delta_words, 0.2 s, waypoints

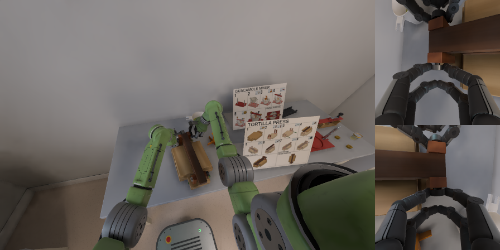R 40 639 511, -37 92 11, -30 -23 93, 19, tips 18 -17 146, 18 18 146, -18 6 140, -18 -5 141. L -84 636 470, 15 83 54, 27 49 -83, 17, tips 19 16 146, 18 -17 147, -18 -5 142, -18 5 141. Base. Camera 730, 0 74 68, 100 0 0

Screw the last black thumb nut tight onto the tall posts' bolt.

R right 1 up 1 tipnear 14 tipright 5 close 15t500520491i500474489m500489496r500511495 L left 1 down 1 tipaway 15 tipleft 5 close 15t500482492i500529486m500515493r500485493
